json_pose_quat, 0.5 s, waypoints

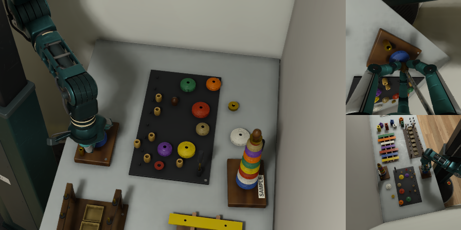R -3 -220 64, 43 17 -88, 82 34 47, 15, tips 0 -14 151, 15 9 154, -14 8 153. Base. Camera -667 -820 1332, 52 28 -81, 49 -87 1
{"arm": {"position": [-0.003, -0.220, 0.064], "rotation": [0.134, 0.541, 0.806, 0.199], "gripper": 0.015, "thumb": [0.000, -0.014, 0.151], "index": [0.015, 0.009, 0.154], "middle": [-0.014, 0.008, 0.153]}, "base": [0.000, 0.000, 0.000]}

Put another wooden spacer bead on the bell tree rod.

{"arm": {"position": [-0.004, -0.221, 0.068], "rotation": [0.135, 0.541, 0.806, 0.200], "gripper": 0.033, "thumb": [0.000, -0.025, 0.152], "index": [0.023, 0.013, 0.153], "middle": [-0.023, 0.014, 0.153]}, "base": [0.000, 0.000, 0.001]}
